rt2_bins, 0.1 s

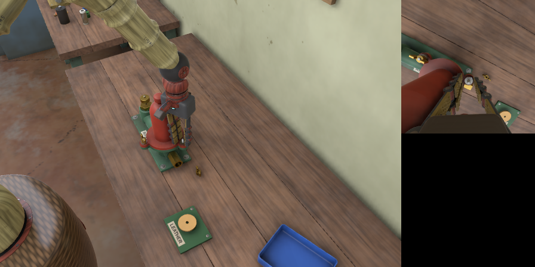R 587 -41 112, 0 0 -100, 17 -99 0, 29. Camera 100 -603 902, 49 48 -72, 67 -74 -3

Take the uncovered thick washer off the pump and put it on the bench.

0 128 128 128 128 128 128 225
